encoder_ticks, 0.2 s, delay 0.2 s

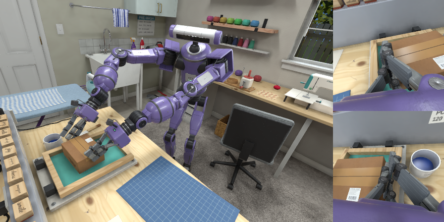R joints 107 67 -98 69 -136 28 101, 890 -349 79, 81 -9 -58, -36 -86 -36, 0. L joints 104 6 -38 16 -128 18 0, 934 -168 78, 78 -44 -44, -45 -89 7, 0. Torso joints 402. Camera 1321 286 627, -82 -30 -50, -39 92 9
3263,2811,937,2832,501,2362,3197,0,3233,2118,1617,2228,587,2258,2050,0,402

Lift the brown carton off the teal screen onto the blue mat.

3296,2833,943,2861,546,2382,3157,0,3208,2175,1591,2386,482,2340,2200,0,402
